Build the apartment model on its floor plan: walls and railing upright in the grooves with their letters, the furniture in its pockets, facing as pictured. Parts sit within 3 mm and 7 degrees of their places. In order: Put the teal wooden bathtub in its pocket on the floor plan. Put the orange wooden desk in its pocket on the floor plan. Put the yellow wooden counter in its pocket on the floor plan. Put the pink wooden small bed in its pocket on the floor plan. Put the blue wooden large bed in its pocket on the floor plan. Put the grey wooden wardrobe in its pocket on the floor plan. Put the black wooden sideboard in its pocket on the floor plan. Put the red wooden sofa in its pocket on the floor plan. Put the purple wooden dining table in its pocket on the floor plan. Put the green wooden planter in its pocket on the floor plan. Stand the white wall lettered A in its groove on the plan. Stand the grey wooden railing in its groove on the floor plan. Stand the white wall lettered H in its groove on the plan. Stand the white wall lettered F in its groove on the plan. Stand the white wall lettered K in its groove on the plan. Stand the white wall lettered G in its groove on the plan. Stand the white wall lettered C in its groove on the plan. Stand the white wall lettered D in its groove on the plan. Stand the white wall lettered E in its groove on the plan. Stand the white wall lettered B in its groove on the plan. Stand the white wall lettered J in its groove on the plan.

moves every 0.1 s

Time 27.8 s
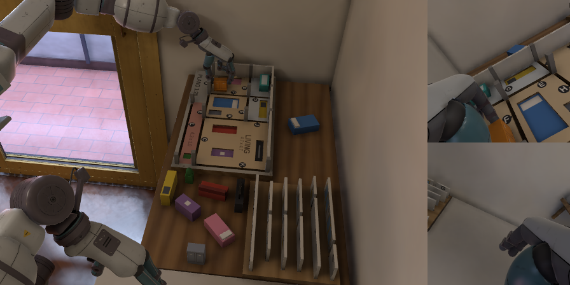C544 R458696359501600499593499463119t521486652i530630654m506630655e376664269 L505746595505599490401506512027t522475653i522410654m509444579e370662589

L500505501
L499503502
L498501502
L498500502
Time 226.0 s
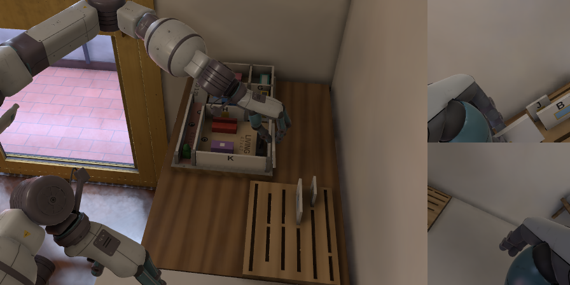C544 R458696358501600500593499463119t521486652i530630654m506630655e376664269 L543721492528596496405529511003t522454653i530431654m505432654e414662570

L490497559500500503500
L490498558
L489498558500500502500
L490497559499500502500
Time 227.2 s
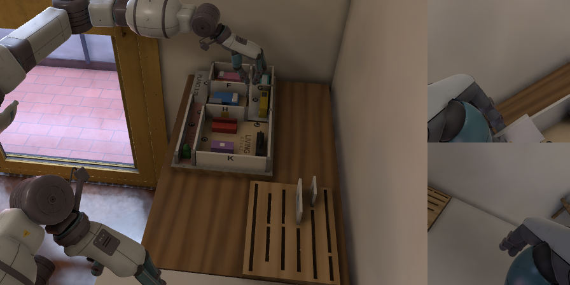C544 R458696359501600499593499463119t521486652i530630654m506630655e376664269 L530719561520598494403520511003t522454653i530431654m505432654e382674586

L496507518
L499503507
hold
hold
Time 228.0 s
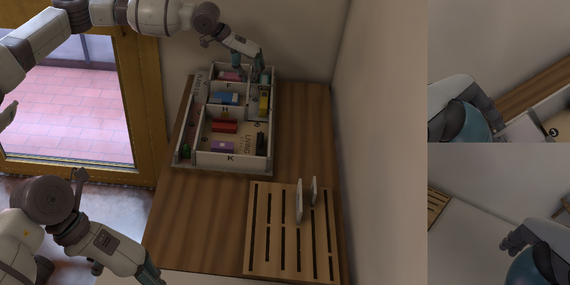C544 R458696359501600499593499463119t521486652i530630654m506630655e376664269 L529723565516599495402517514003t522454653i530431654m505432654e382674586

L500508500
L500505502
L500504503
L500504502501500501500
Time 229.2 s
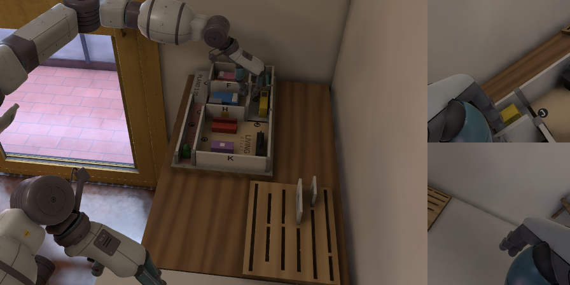C544 R458696359501600499593499463119t521486652i530630654m506630655e376664269 L531738565503600500401503515003t521454653i530431654m506431654e391670583

hold
hold
hold
hold
L501501500
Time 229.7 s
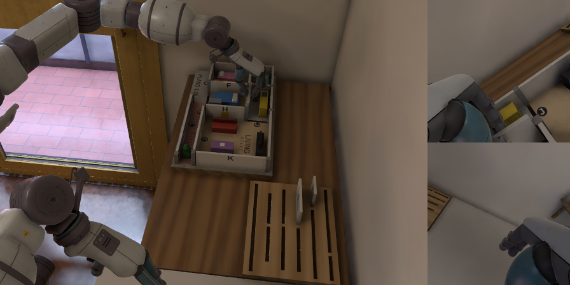C544 R458696359501600499593499463119t521486652i530630654m506630655e376664269 L531738565503600501401503515003t521454653i530431654m506431654e392670583

L501503500500499499500
L501504500500498499500
L500504500
L501502499
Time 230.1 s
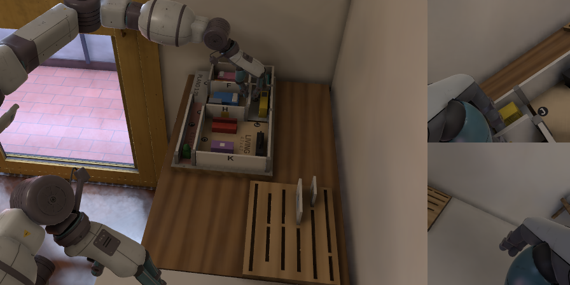C544 R458696359501600499593499463119t521486652i530630654m506630655e376664269 L531739565504600501401503513003t521454653i530431654m506431654e392670583

L502501499
L503501500500500498500
L502501500500500496500
L498501500499500493500
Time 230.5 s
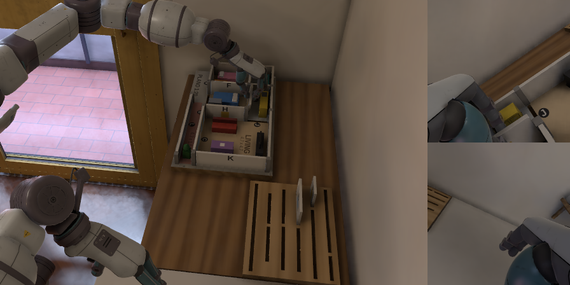C544 R458696358501600499593499463119t521486652i530630654m506630655e376664269 L532740565506600501401506513003t521454653i530431654m506431655e392670583

L494500500499500491500m500508496
L492500501499501491500
L494502501499501493500
L496504500499500496500
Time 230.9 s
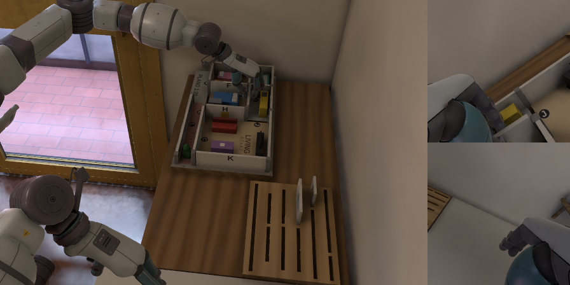C544 R458696359501600499593499463119t521486652i530630654m506630655e376664269 L530740565517599500402517514003t521454653i530431654m506431654e384673585

L497506500
L498505500
L499503500500500501500
hold
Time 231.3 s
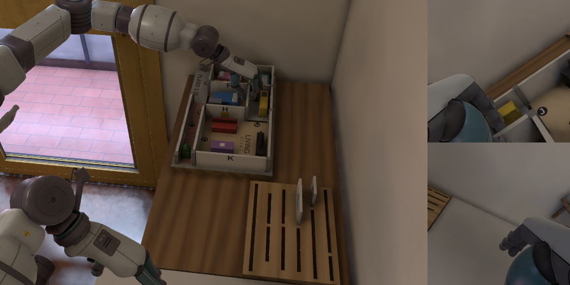C544 R458696358501600499593499463119t521486652i530630654m506630655e376664269 L529742565518598499402518513003t521454653i530431654m506431654e383673585

hold
Lt501481493i500511496m501507497
L501501500t500491497i500505498m500503498
Lt500501500i499500500m499500500
L500500500i500499500m500499500
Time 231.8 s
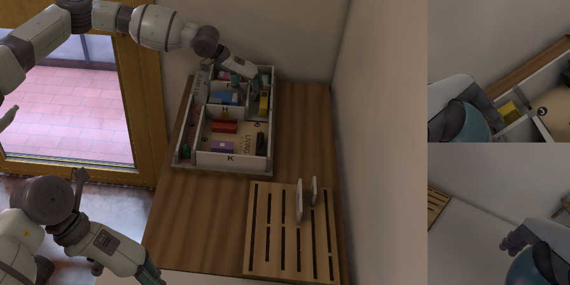C544 R458696358501600499593499463119t521486652i530630654m506630655e376664269 L529742565517598499402517513004t521455653i530431654m505431654e384673585

Li500499500
L500497500t500500499i500499500m500499500
L501490499t500501500i500498500m500498500e498505499
L502481495e497503501
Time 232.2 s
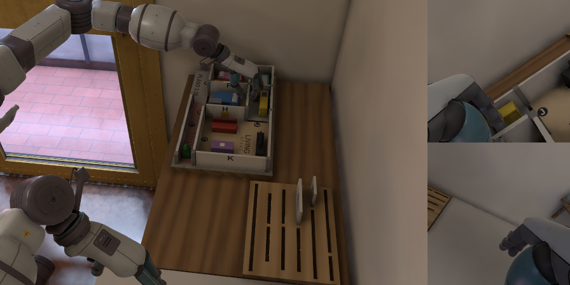C544 R458696359501600499593499463119t521486652i530630654m506630655e376664269 L529740565517599500402517513008t521457653i530429654m505429654e383674585

L505473485500500499500t500504500i500496500m500495500
L507471472500500499500m500495500
L512475459500500498500i500497500
L514483450500500498500i500498500
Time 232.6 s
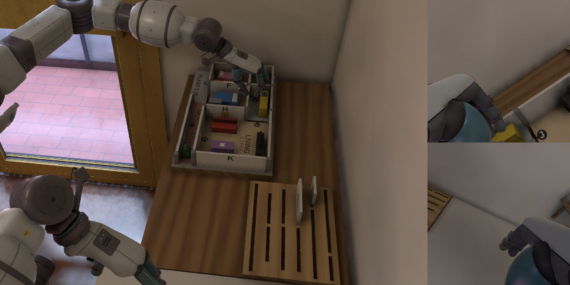C544 R458696359501600499593499463119t521486652i530630654m506630655e376664269 L532730555519598499403519513016t521460653i530425654m506424654e386672585

L516491445499500498500
L516496444499500498500t500500501
L516499444499500498500
L515502444500500498500
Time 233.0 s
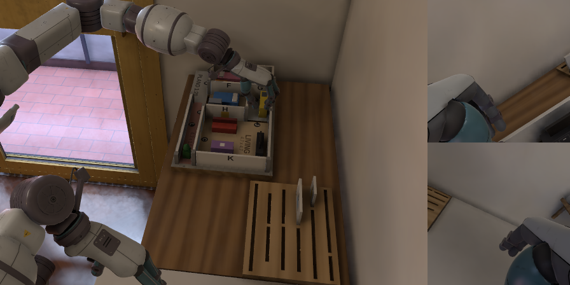C544 R458696359501600499593499463119t521486652i530630654m506630655e376664269 L539727533522598498403522512017t521461653i530424654m506423654e396669581

L515503444500500497500e531489485
L515503444e533488483
L516502444499500497500e534488481
L516503444e535491478
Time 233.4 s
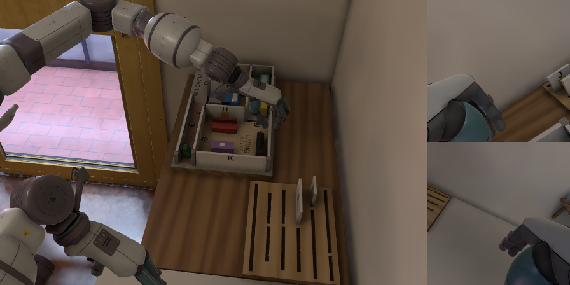C544 R458696359501600499593499463119t521486652i530630654m506630655e376664269 L545728510525597498404525512017t521461654i530424654m506423654e409664574

L515503444499500497500e534492476
L516503444e535491474
L516502444500500497500e535493473
L516503444e535494470
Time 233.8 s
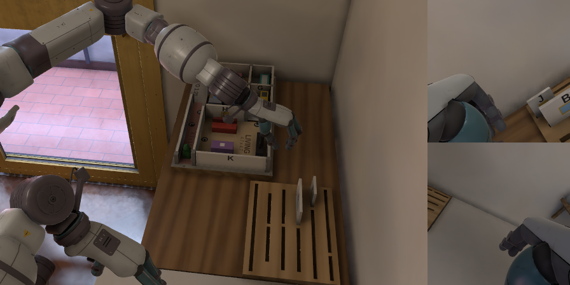C544 R458696359501600499593499463119t521486652i530630654m506630655e376664269 L552729488528596498405528512017t521460654i530424654m506423654e424661563

L515504444499500497500e535496468
L515505445
L515505448499500497500
L514506452
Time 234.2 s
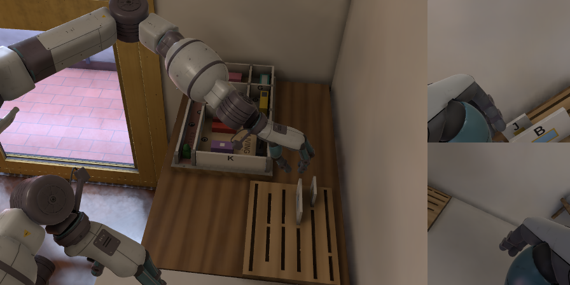C544 R458696358501600499593499463119t521486652i530630654m506630655e376664269 L558731466531595497406531511017t521460654i530424654m506423654e437660550

L510508464500500498500e522502473
Re500501500 L506508476
L503504489
hold
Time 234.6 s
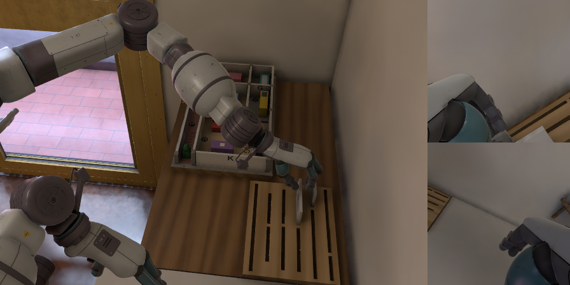C544 R458697358500600499593499463119t521486652i530630654m506630655e376665269 L561734454532595497406532511017t521460654i530424654m506423654e444661542

hold
hold
hold
hold
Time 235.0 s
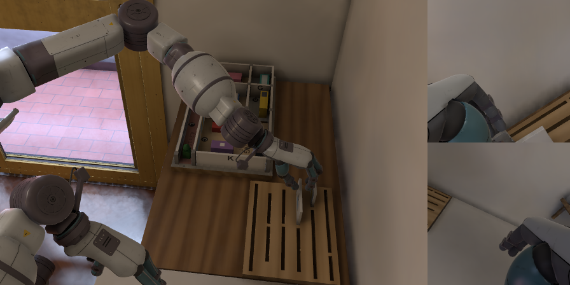C544 R458696359501600499593499463119t521486652i530630654m506630655e376664269 L561733455532595497406532511017t521460654i530424654m506423654e443661542

hold
hold
L500505501500499499500
L499511501
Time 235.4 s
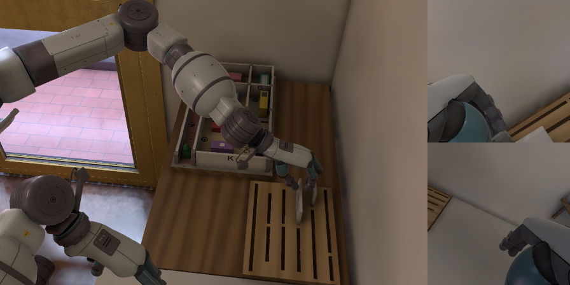C544 R458696359501600499593499463119t521486652i530630654m506630655e376664269 L562734455533594497406533511017t521460654i530424654m506423654e443662542

L499518501e501505499
L500520500t501497500m500502500e503504496
L500518500t501494500i500504501m500505500
L500513499
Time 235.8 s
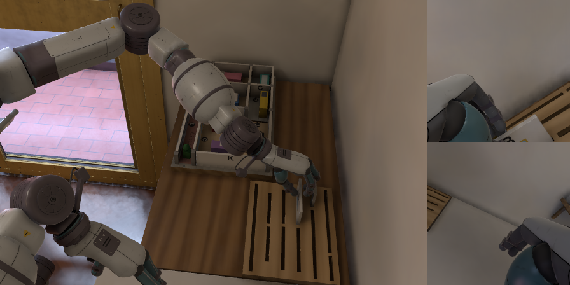C544 R458696358501600499593499463119t521486652i530630654m506630655e376664269 L561741455533594497406533511013t521458654i530424655m506425655e444664541

Lt500494500i500505500m500505500
Lt500495500i500506500m500505500
L500500500t500500499i500507500m500500499
Lt501491497i500506498m500503498
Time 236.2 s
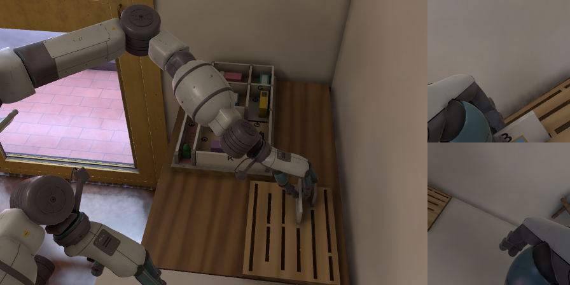C544 R458696359501600499593499463119t521486652i530630654m506630655e376664269 L561743455533594497406533511006t522455654i530429656m505429655e444665541

Lt502482493i500510495m501505497
Lt503474490i499513493m501507497
Li499514494m501507497
L500496500t502477492
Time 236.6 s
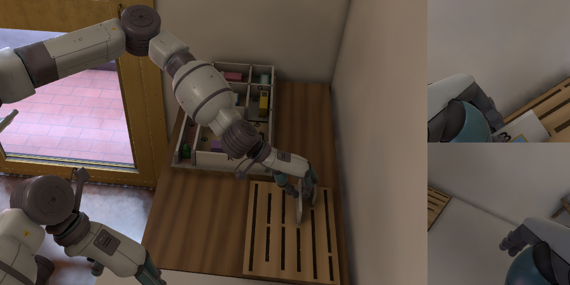C544 R458696359501600499593499463119t521486652i530630654m506630655e376664269 L561743455533594497406533511003t522453653i529430654m506429654e444665541

L500491500
L500485500
L500480500
L498474505
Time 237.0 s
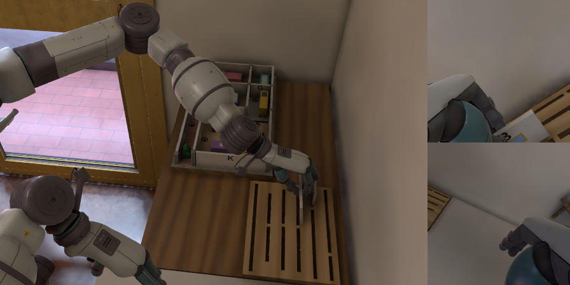C544 R458696359501600499593499463119t521486652i530630654m506630655e376664269 L561738455533594497406533511003t522452653i529430655m506429654e444663542

L494467513e489486514
L486466525500500501500e480486525
L479469536e470490533
L474477545500500502500e463495539
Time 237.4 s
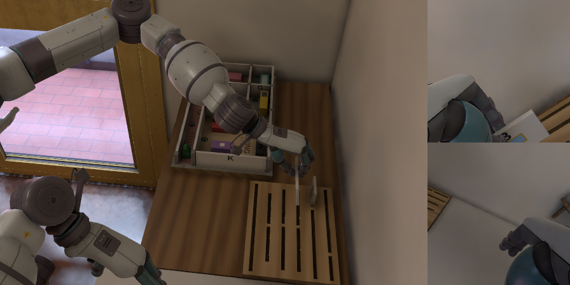C544 R458696358501600500593499463119t521486652i530630654m506630655e376664269 L556725463533594497406533511003t522452653i529430655m506429654e436658551

L472485549499500502500e460500540
L471491551499500503500
L471493551
L470497551500500503500
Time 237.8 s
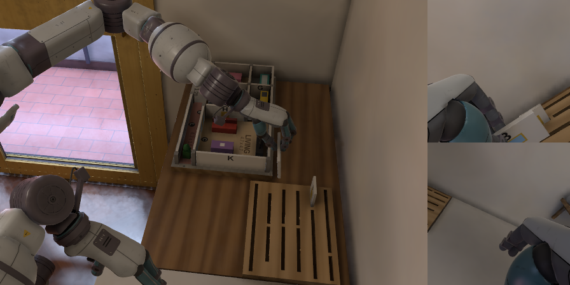C544 R458696359501600500593499463119t521486652i530630654m506630655e376664269 L545721483530595496405531510003t522452653i529430655m506429654e419660567

L470497551
L471498551500500503500
L471498552
L471497551500500503500
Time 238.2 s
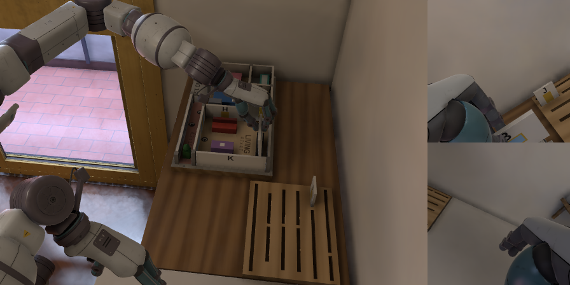C544 R458696359501600500593499463119t521486652i530630654m506630655e376664269 L533720504528596496405528511003t522452653i529430655m506429654e400667579

L470497551
L471497551499500502500e452520517
L471498551499500502500e453521515
L471498551499500503500e455520512
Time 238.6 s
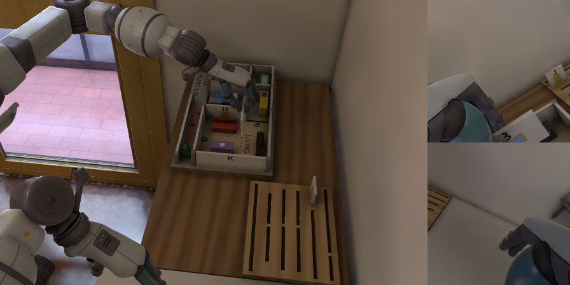C544 R458696358501600500593499463119t521486652i530630654m506630655e376665269 L520719525525597496404526510003t522452653i529430655m506429654e381674586

L471497551500500503500e458517509
L471497551e458518507
L471498551500500502500e460517505
L471498551500500502500e463516503
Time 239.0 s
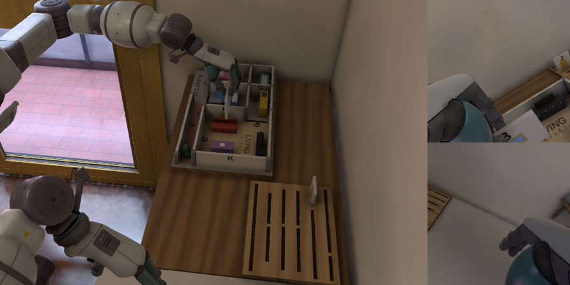C544 R458696358501600500593499463119t521486652i530630654m506630655e376665269 L508718545523597495403523511003t522452653i529430655m506429654e363682589

L471499551500500503500e464514502
L472501550e466512501
L473504547500500502500e469510500
L478507539500500502500e477509499
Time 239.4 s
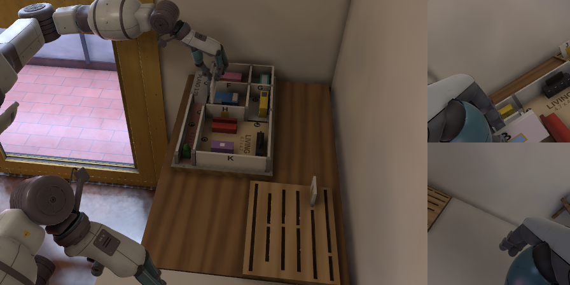C544 R458696359501600500593499463119t521486652i530630654m506630655e376665269 L496718565520598495403521511003t522452653i529430655m506429654e349687590

L485508527e484506499
L492508515e492504499
L497505506500500501500
hold
